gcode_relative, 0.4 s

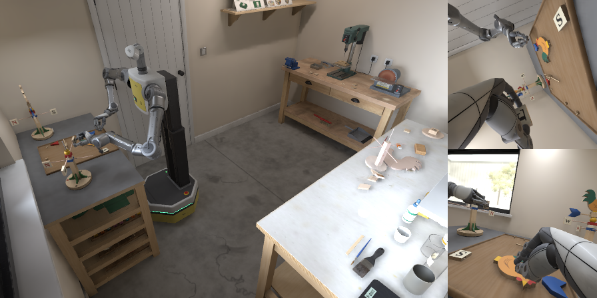R 402 -247 936, 40 50 -77, 89 -1 46, 0, tips 18 45 134, 26 55 136, 7 53 135, -11 45 65. L 625 44 1067, 87 -43 -24, 42 90 -8, 24, tips 15 -23 122, 17 -77 124, 7 -48 68, -11 -46 60. Base. Camera 750 1804 2081, -50 -63 -59, -78 62 0

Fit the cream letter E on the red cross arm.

T2 G91 G1 X0.2 Y3.0 Z-0.5 A0.0 B0.0 C0.0 S9.0
